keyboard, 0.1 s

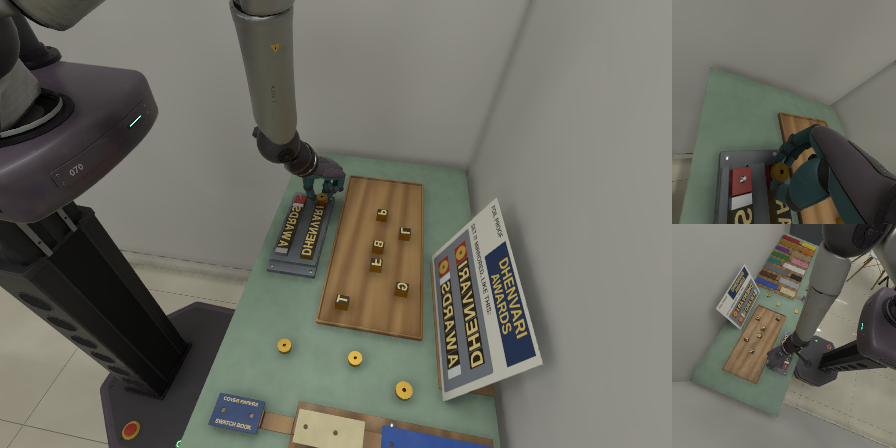R -29 558 612, 0 100 -1, 71 1 71, 24, tips 15 27 124, 24 66 125, 6 66 125, -10 40 66, -22 39 59. Base. Camera 610, 1 73 68, 100 -1 0

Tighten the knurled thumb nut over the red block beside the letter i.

> x7 thumb 0 1 0 index 0 -2 0
